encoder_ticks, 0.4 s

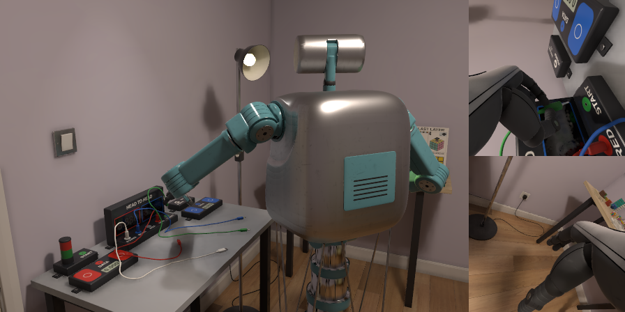R joints -14 38 -7 104 21 -43 20, 367 -359 -12, 0 0 -100, 100 0 0, 96, tips 15 -12 123, 21 106 124, 4 106 125. L joints 34 47 -47 78 4 -31 8, 600 416 93, 44 55 -71, -83 55 -9, 1, tips 19 -35 107, 18 -57 109, 7 -44 63. Torso joints 377. Base. Camera -921 712 657, 90 -37 -23, -38 -92 -1
1886,2480,1973,3229,2292,1556,2275,96,15,-12,123,21,106,124,4,106,125,2437,2582,1519,2940,2094,1699,2134,1,19,-35,107,18,-57,109,7,-44,63,377,0,0,2048

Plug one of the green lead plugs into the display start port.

1886,2480,1974,3229,2292,1556,2275,96,15,-12,123,21,106,124,4,106,125,2394,2525,1563,2882,1931,1737,2165,0,21,-59,89,24,-33,90,7,-44,63,377,0,0,2048
